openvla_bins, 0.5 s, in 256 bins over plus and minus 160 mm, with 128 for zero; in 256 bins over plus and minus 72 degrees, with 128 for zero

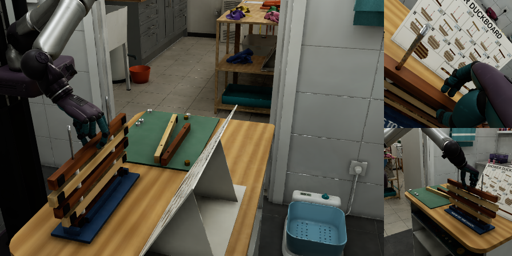R -260 37 1046, 4 92 39, 96 7 -27, 28, tips 15 25 124, 24 67 125, 6 68 126, -10 41 59, -22 40 53. Base. Camera 689, 0 -90 -44

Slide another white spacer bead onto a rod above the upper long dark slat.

132 109 122 128 128 128 74 128 129 129 128 128 128 128 127 128 128 127 133 129 127 132 128 128 128
